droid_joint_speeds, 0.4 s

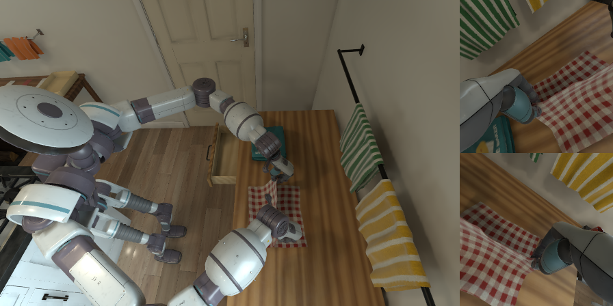R joints 110 36 -88 85 69 -74 51, 833 -133 909, -31 0 -95, 95 1 -31, 0, tips 20 51 153, 29 66 156, 5 64 154. L joints 109 37 -86 87 68 -76 53, 825 132 915, -30 0 -95, -95 0 30, 0, tips 22 -51 152, 30 -69 154, 6 -66 152. Torso joints 436. Base. Camera 759 -404 1886, -15 57 -81, 99 9 -12

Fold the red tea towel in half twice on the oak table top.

[-0.11, -0.25, 0.01, -0.55, 0.06, 0.12, -0.29, 1.00, 0.000, 0.000, 0.000, 0.000, 0.000, 0.000, 0.000, 0.000, 0.000, -0.10, -0.22, 0.01, -0.51, 0.03, 0.12, -0.27, 1.00, 0.000, 0.000, 0.000, 0.000, 0.000, 0.000, 0.000, 0.000, 0.000, -0.002, 0.000, 0.000, 0.000]
